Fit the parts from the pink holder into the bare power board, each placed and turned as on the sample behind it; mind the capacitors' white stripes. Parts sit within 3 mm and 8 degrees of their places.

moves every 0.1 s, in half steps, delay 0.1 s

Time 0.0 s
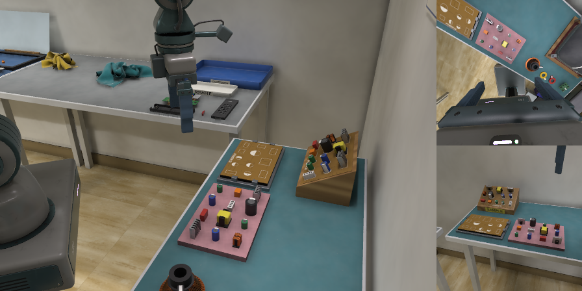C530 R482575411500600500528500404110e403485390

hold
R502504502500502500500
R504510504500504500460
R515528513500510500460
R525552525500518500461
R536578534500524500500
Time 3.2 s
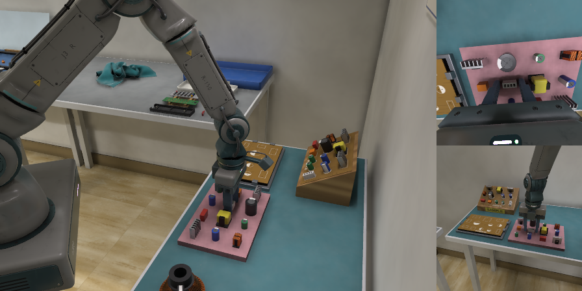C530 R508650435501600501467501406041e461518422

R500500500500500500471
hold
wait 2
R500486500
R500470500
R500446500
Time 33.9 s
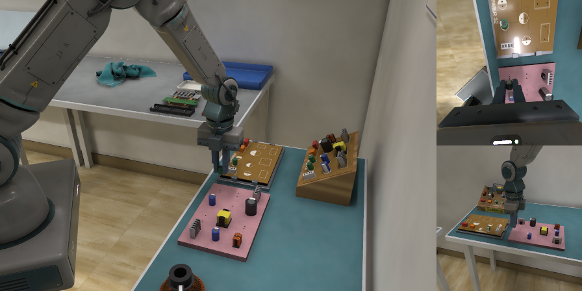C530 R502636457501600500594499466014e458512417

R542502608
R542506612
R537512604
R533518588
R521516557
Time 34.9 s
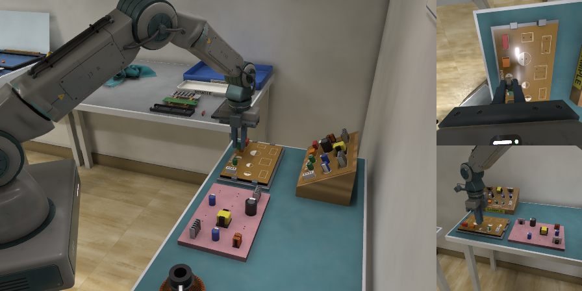C530 R515639494501600500594500466014e465534437

R500512500
R500524500
R500528500
R500526500
R500520500
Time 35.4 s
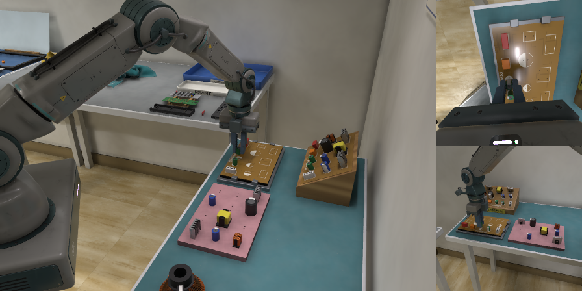C530 R515644494500600500594500466014e466537438

R500516500
R500512500
R500508500
hold
hold
R500502500500500500510
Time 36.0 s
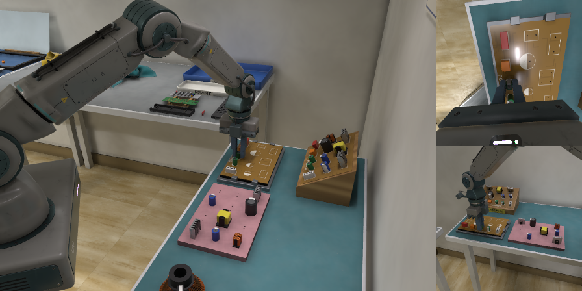C530 R515647494501600500594500466014e467539439

hold
hold
hold
R500490500
R500478500
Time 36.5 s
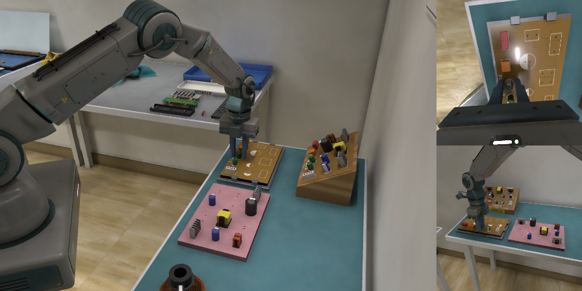C530 R515648494501600500594500466024e467539439

R500462492
R499448480498500502500
R497452450496500502504
R494476414492500502500
R492494384490500505500
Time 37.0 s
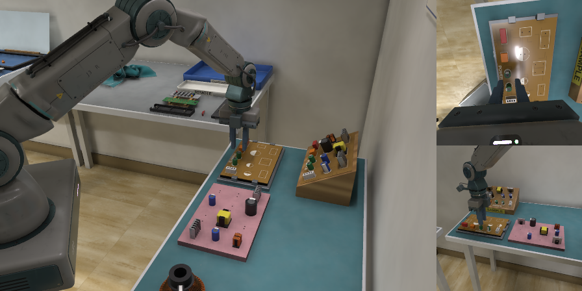C530 R515638489500600499594500466029e465531435

R491500370488500505500
R491500362488500505500
R491498362488500505500
R491498362486500507500
R491500362486500505500
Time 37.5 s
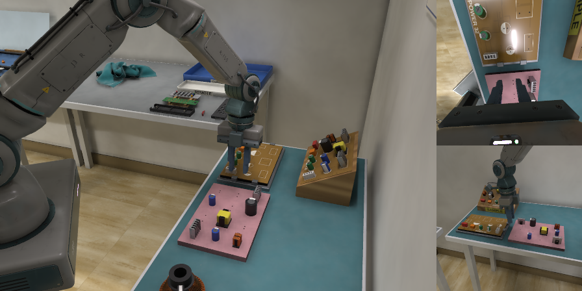C530 R513637454497599489594499466028e464520420

R491500362486500505500
R491498362488500505500
R491502368488500505500
R492506380488500505500
R493510408490500505500
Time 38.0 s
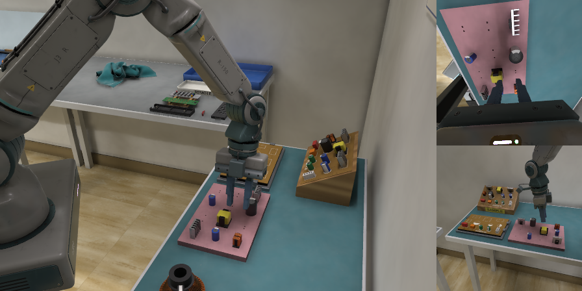C530 R511637416492597478594499466028e463513406

R497510446494500502500
R499508476
R500504492
hold
hold
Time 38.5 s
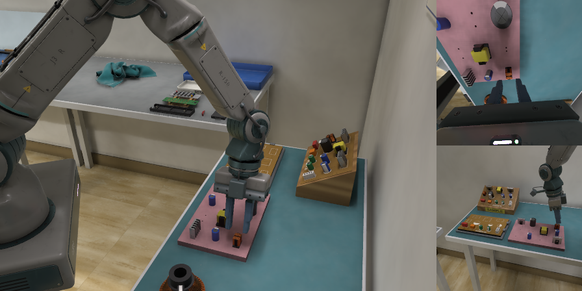C530 R510639402491596473594500466028e464514402

hold
R500516500
R500534500
R500540500
R500536500
R500524500
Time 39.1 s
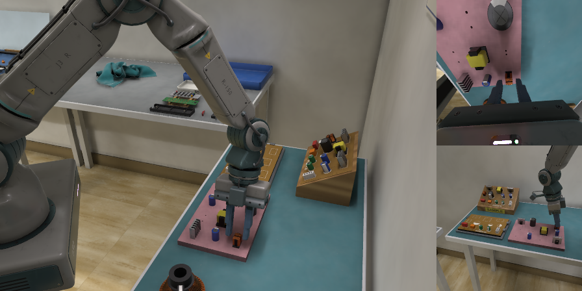C530 R510645402490596473594500466028e467517404

R500514500
R500506500
hold
hold
R500500500500500500472
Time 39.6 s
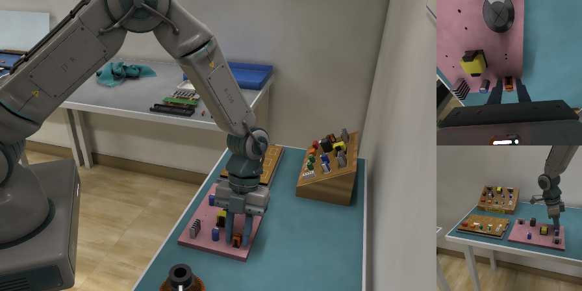C530 R510649402491596473594500466028e469520404

hold
hold
hold
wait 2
R500484500
R500468500
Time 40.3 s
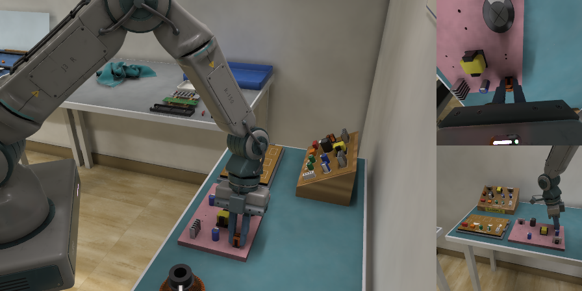C530 R510649402491596473594500466015e469520404

R500444502
R500432508500496500500
R507450528500488500500
R515478555498476500500
R525494589498462500500
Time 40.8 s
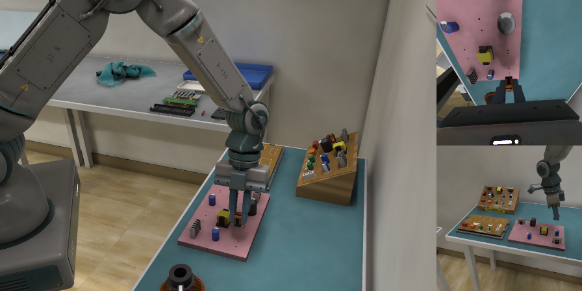C530 R511635406493596473596499472015e462512403

R530498615500452500500
R531500627500446500500
R533502630500444500500
R533502632500444500500
R533500632502446500500
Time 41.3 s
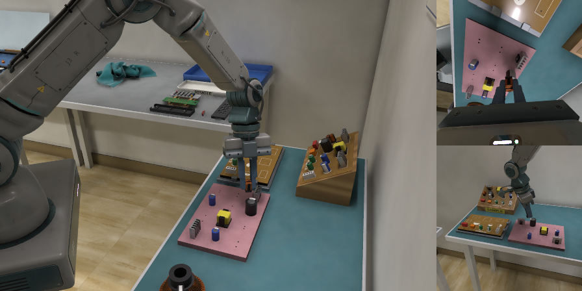C530 R519635439506596471598500520015e464518416

R533500632502446500500
R533500630502444498500
R531502633500444498500
R531500633500446500500
R533500632502446500500
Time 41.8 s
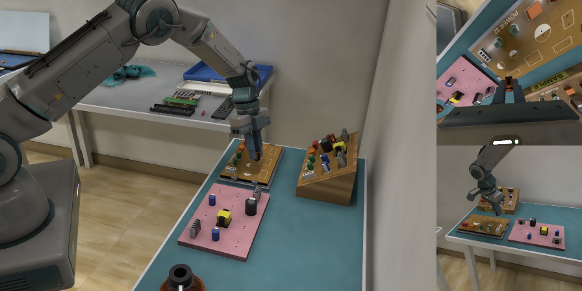C530 R527635475519596478575500566015e467530431

R533502630502446498500
R528510623502450498500
R524518609500456498500
R518518571500470500500
R510512538502484500500
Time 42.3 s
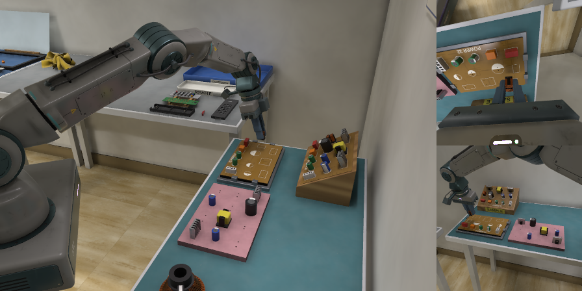C530 R534638508527596488539500592015e468553446

R505504512502492498500
hold
R500500500500500500500
hold
hold
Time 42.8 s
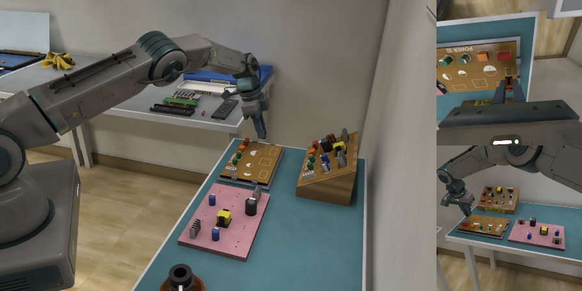C530 R535639511528596490534500594015e468558449

R500512500
R500524500
R502528500
R502524500
R500520498
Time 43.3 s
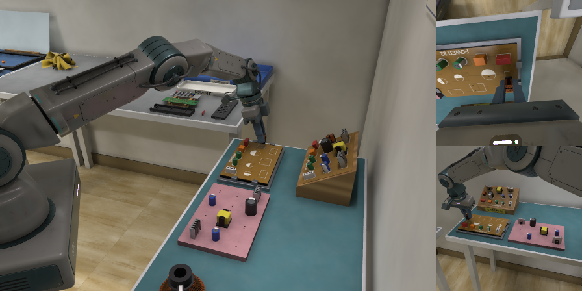C530 R535643511528596490534500594015e468561449

R500516498
R500510498
R500508500
hold
hold
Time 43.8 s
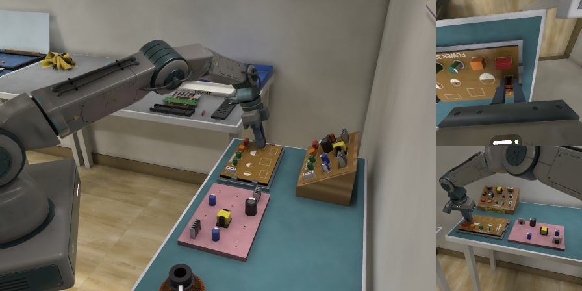C530 R535647511528596490534500594015e468563450

R500502500500500500510
R500502500500500500509
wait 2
R500498500
R500486500
R500472500
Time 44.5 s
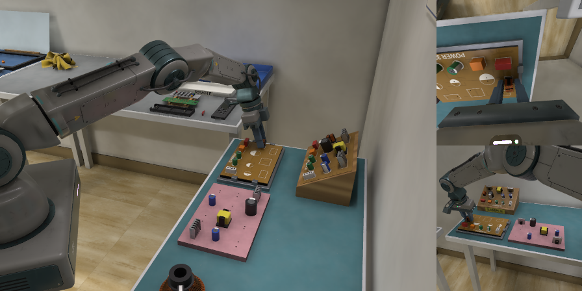C530 R535647511528596490534500594024e468563450

R500456498
R498450494500500502500
R487466477502500504500
R474486453502500506506
R458496422502500508500
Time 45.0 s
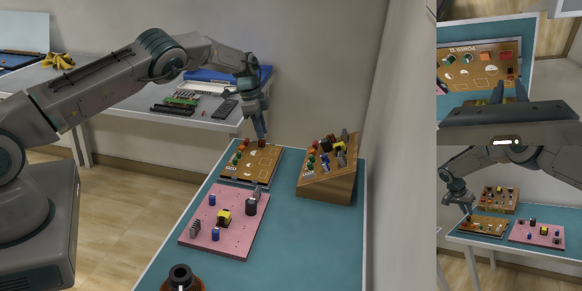C530 R534638509527596491534499594024e468554447

R443500399505500512500
R434500385505500514500e503406408
R432500383505500514500e499418408
R434500383505500514500
R434500383505500514500
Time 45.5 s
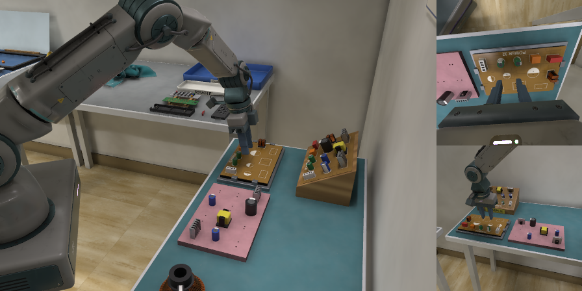C530 R519637482518598495534499594030e469529425

R434500383503500516500
R434500385503500516500
R436500389505500514500
R441502399505500512500
R458506426503500510500
